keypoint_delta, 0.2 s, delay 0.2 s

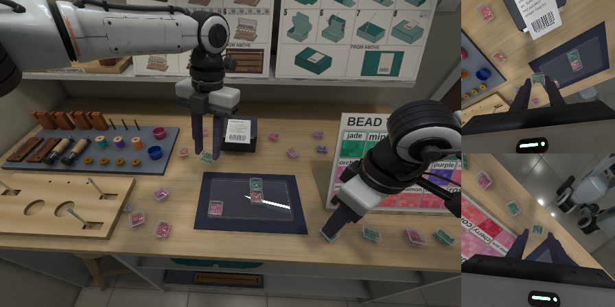R 234 414 184, 0 100 0, -84 0 -54, 51. L -58 358 348, -7 99 -16, 92 0 -39, 38. Base. Camera 482, 0 72 69, 100 0 0

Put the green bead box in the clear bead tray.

R500500500 L570529457443499497511499548 B500500500
